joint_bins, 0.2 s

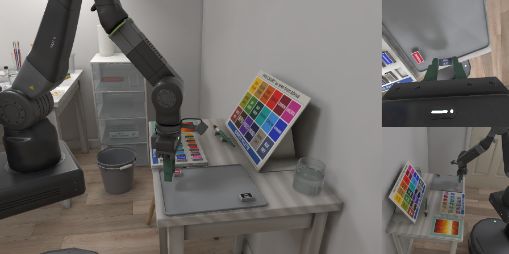R joints 38 37 101 0 41 4, 353 -311 855, 0 0 -100, -67 -75 0, 30. Torso joints 431. Base. Camera 2 -936 1292, 51 77 -39, 83 -55 2

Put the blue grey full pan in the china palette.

121 125 130 128 129 164 61 128 128 128 128
